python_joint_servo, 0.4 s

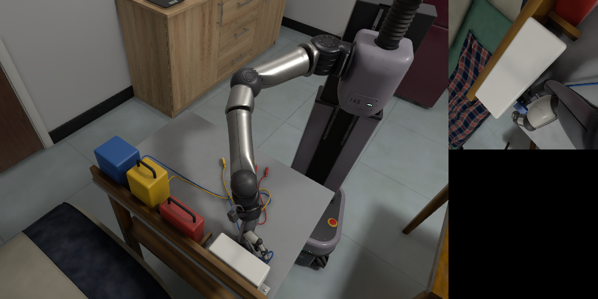R joints 84 45 72 72 113 33 -54, 645 -144 39, 50 81 -29, 6 -37 -93, 19, tips 11 24 102, 17 54 108, 1 58 108, -8 34 55. Torso joints 707. Base. Camera 992 -169 788, -65 -20 -73, -36 93 7
arm.servo_j([1.465, 0.791, 1.260, 1.249, 1.970, 0.575, -0.947])
arm.gripper.move(0.019)
arm.move_thumb(0.011, 0.024, 0.102)
arm.move_index(0.017, 0.054, 0.108)
arm.move_middle(0.001, 0.058, 0.108)
arm.move_ring(-0.008, 0.034, 0.055)
torso.move(0.707)
base.move(0.000, 0.000, 0.000)

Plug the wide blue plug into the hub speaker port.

arm.servo_j([1.472, 0.817, 1.257, 1.277, 1.965, 0.574, -0.946])
arm.gripper.move(0.023)
arm.move_index(0.016, 0.063, 0.107)
